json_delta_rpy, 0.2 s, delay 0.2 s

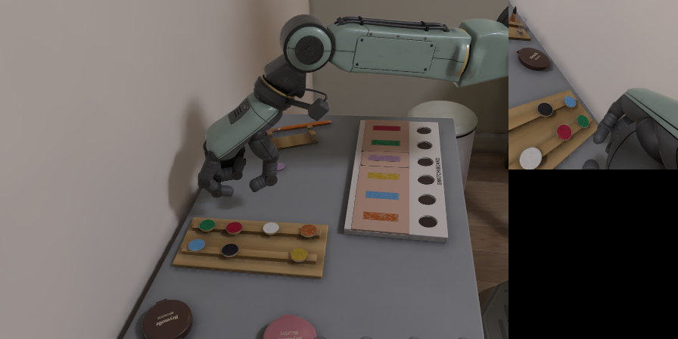R 739 196 50, 1 1 -100, 93 37 1, 13, tips 22 34 129, 23 79 130, 8 52 89, -13 48 80. Base. Camera 546 811 548, 21 -79 -58, -98 -19 -11

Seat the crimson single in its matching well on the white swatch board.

{"arm": {"position": {"x": 3.5, "y": 17.4, "z": -7.5}, "rotation": {"roll": -0.3, "pitch": 0.1, "yaw": 6.6}}}
